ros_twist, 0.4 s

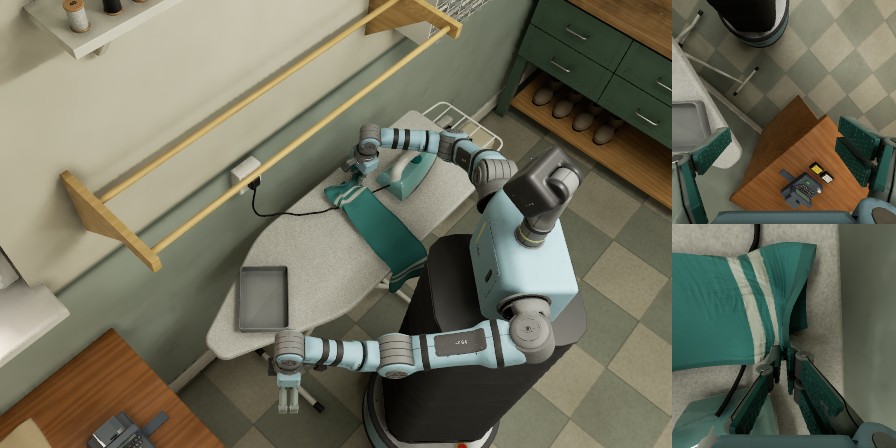R 327 -510 919, 5 -7 -100, 55 -83 9, 6. L 553 212 1056, 0 0 -100, 0 100 0, 120. Camera 568 733 2571, -8 -54 -84, -100 4 7

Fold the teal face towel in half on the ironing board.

right_twist: {linear: {x: 0.010, y: 0.015, z: 0.038}, angular: {x: 0.00, y: 0.00, z: 0.00}}
right_gripper: {position: 0.004}
left_twist: {linear: {x: 0.000, y: 0.000, z: 0.000}, angular: {x: 0.00, y: 0.00, z: 0.00}}
left_gripper: {position: 0.120}
